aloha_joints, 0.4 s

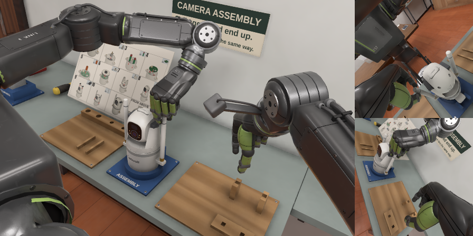R joints 98 60 -82 119 92 -65 14, 437 -161 237, 0 -1 -100, 68 73 0, 24, tips 15 20 125, 15 74 126, 6 44 74, -10 41 66, -21 39 59. L joints 100 12 -97 65 130 -114 -126, 447 70 206, 0 -1 -100, 100 -7 0, 6, tips 15 -32 124, 16 -60 126, 6 -45 63, -10 -43 56, -22 -42 51. Torso joints 456. Base. Camera 26 -361 608, 61 56 -55, 71 -70 7
[1.746, 0.218, -1.688, 1.129, 2.271, -1.985, -2.202, 0.06, 0.015, -0.032, 0.124, 0.016, -0.060, 0.126, 0.006, -0.045, 0.063, -0.010, -0.043, 0.056, -0.022, -0.042, 0.051, 1.718, 1.047, -1.437, 2.074, 1.608, -1.138, 0.244, 0.25, 0.015, 0.020, 0.125, 0.015, 0.074, 0.126, 0.006, 0.044, 0.074, -0.010, 0.041, 0.066, -0.021, 0.039, 0.059, 0.456, 0.000, 0.000, 0.000]

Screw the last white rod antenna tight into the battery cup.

[1.764, 0.449, -1.703, 1.333, 2.398, -1.567, -1.585, 0.11, 0.015, -0.029, 0.124, 0.015, -0.066, 0.125, 0.006, -0.043, 0.072, -0.010, -0.041, 0.062, -0.022, -0.040, 0.057, 1.718, 1.048, -1.437, 2.075, 1.608, -1.137, 0.244, 0.25, 0.015, 0.020, 0.125, 0.015, 0.075, 0.126, 0.006, 0.044, 0.075, -0.010, 0.041, 0.066, -0.021, 0.039, 0.059, 0.456, 0.000, 0.000, 0.000]
